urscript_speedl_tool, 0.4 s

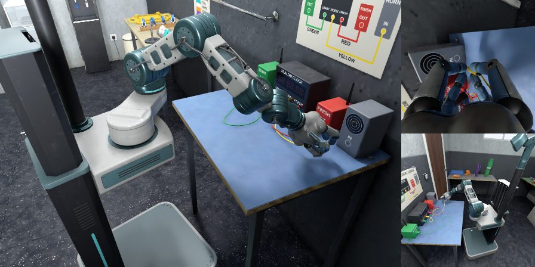R 370 541 695, 73 65 24, -65 54 53, 16, tips 0 -17 157, 18 0 158, 0 18 158, -17 0 157. Base. Camera 614, -2 58 81, 100 4 0

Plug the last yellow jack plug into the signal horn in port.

speedl(in_tool([-0.012, -0.008, 0.063, -0.06, -0.07, -0.09]), a=5)
rq_move(254)
set_thumb([0.000, 0.000, 0.000])
set_index([-0.003, 0.000, 0.000])
set_middle([0.000, -0.003, -0.002])
set_ring([0.000, 0.000, 0.000])
set_base([0.000, 0.000, 0.000])
